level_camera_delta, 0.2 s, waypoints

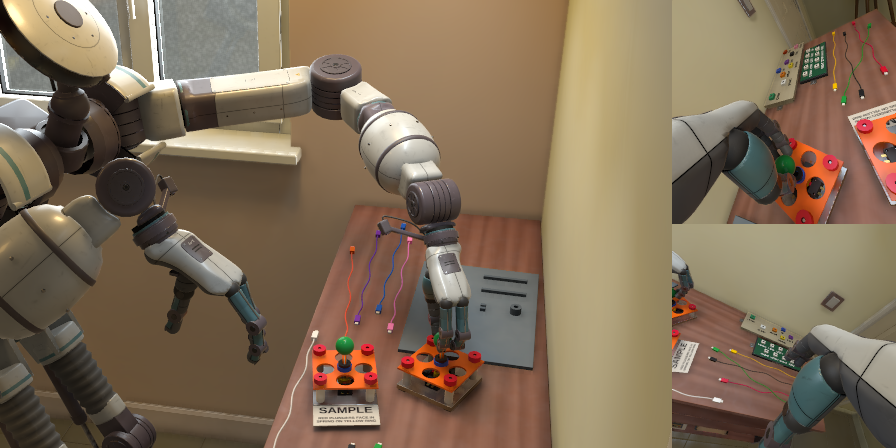R -170 740 1109, 0 100 0, 92 0 -40, 119, tips 21 -14 152, 30 130 154, 6 130 155. L 208 945 1417, 1 100 -1, -32 1 95, 26, tips 21 -36 152, 34 -82 154, 9 -82 154. Base. Camera 1059, 0 45 89, 100 -1 0

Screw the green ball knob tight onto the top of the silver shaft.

R500500500 L500501499499533500485t502485496i499507498m500507498 B500500500
